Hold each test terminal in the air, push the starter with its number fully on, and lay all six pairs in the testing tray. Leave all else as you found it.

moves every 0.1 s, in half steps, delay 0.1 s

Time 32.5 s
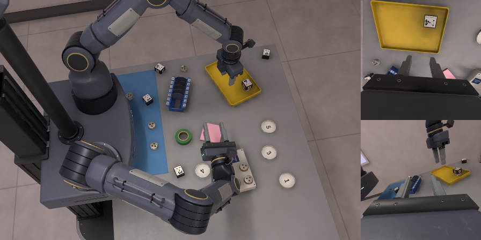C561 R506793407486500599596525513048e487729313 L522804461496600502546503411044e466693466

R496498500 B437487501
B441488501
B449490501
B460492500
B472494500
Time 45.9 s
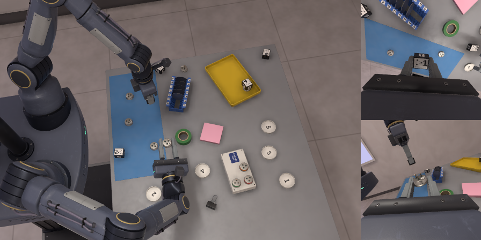C561 R468793394486500599596525514031e450729300 L453788431500600501535500406034e405670450

L534470406498514498500
L534476406500514500500
L536484405500514500500
L534496406500514500500
L530504414500512498500
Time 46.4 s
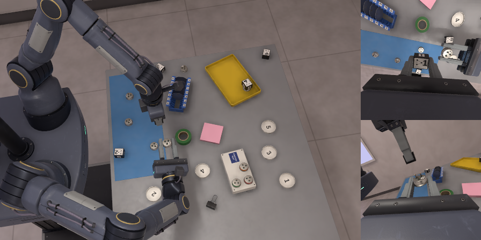C561 R468793394486500599596525514031e450729300 L463782406500600500523500403034e411673437

L523506428500510498500
L517504451498508498500
L508502477
L502500494
L498498500500500500500
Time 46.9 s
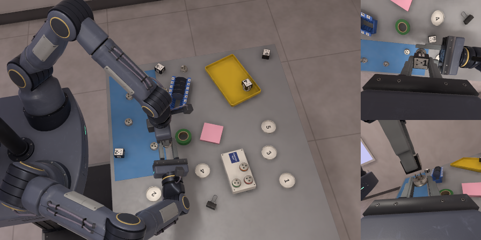C561 R468793394486500599596525514031e450729300 L468783390501600500515500401034e416679428

hold
hold
B501500500
B508502500
L498500502 B521506500
